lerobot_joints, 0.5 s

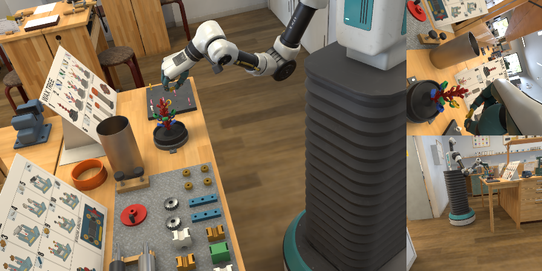R joints 9 21 121 -10 -85 -1, 457 -401 1035, 10 -49 -87, 98 -9 16, 8, tips 15 31 125, 15 62 126, 7 44 69, -10 41 61, -21 40 55. Torso joints 413. Base. Camera 870 633 1657, -34 -72 -60, -83 53 -16
{"j1.pos": 9.3, "j2.pos": 20.9, "j3.pos": 120.8, "j4.pos": -9.8, "j5.pos": -85.5, "j6.pos": -0.6, "grip.pos": 8, "thumb_x.pos": 15.5, "thumb_y.pos": 30.6, "thumb_z.pos": 124.6, "index_x.pos": 15.2, "index_y.pos": 62.1, "index_z.pos": 125.9, "middle_x.pos": 6.7, "middle_y.pos": 44.2, "middle_z.pos": 68.5, "ring_x.pos": -10.3, "ring_y.pos": 40.8, "ring_z.pos": 60.8, "little_x.pos": -21.3, "little_y.pos": 39.8, "little_z.pos": 55.3, "t1.pos": 413.4, "forward.pos": 0.0, "left.pos": 0.0, "turn_left.pos": 0.0}

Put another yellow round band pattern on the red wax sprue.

{"j1.pos": 12.7, "j2.pos": 12.0, "j3.pos": 119.1, "j4.pos": -2.7, "j5.pos": -84.4, "j6.pos": -31.0, "grip.pos": 0, "thumb_x.pos": 16.1, "thumb_y.pos": 36.0, "thumb_z.pos": 123.4, "index_x.pos": 16.2, "index_y.pos": 55.9, "index_z.pos": 124.9, "middle_x.pos": 6.6, "middle_y.pos": 44.0, "middle_z.pos": 68.8, "ring_x.pos": -10.6, "ring_y.pos": 41.1, "ring_z.pos": 60.7, "little_x.pos": -20.8, "little_y.pos": 39.7, "little_z.pos": 55.1, "t1.pos": 413.4, "forward.pos": 0.1, "left.pos": 0.0, "turn_left.pos": 0.0}
